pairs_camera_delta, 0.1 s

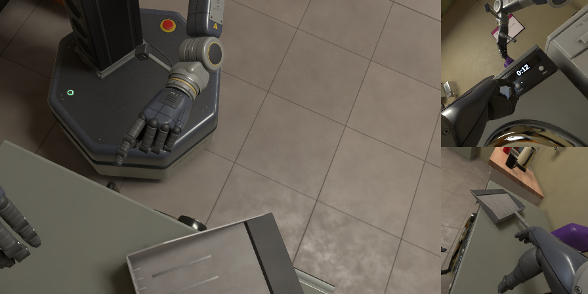R -257 68 568, -9 35 93, 67 72 -21, 96, tips 15 -12 123, 21 106 124, 4 106 125, -13 107 122, -28 104 102. L -148 20 876, -39 90 21, 15 -16 98, 0, tips 32 -78 94, 29 -110 121, 5 -40 64, -10 -38 59, -22 -37 54. Camera 1545, 9 -35 -93

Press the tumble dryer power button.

R: position x=+0 y=+0 z=+0 rotation rx=-0.1 ry=+0.0 rz=+0.0 | L: position x=+15 y=-31 z=+13 thumb thumb_x=+1 thumb_y=+0 thumb_z=+0 index index_x=+0 index_y=+0 index_z=+0 middle middle_x=+0 middle_y=+0 middle_z=+0 ring ring_x=+0 ring_y=+0 ring_z=+0 little little_x=+0 little_y=+0 little_z=+0
